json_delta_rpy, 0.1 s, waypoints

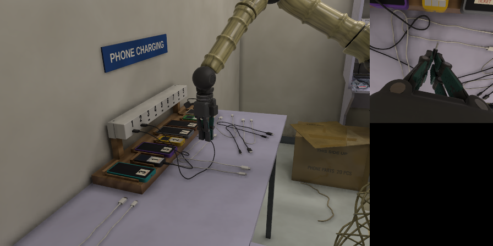R 754 -251 887, 0 1 -100, -66 -75 0, 8. Base. Camera 901 799 1356, -6 -93 -36, -100 8 -5

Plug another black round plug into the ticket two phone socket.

{"arm": {"position": {"x": 25.2, "y": -11.9, "z": -16.8}, "rotation": {"roll": -0.1, "pitch": -0.1, "yaw": 12.5}, "grip": 0.00}, "base": {"forward": 0.6, "left": 0.0, "turn_left": 0.0}}
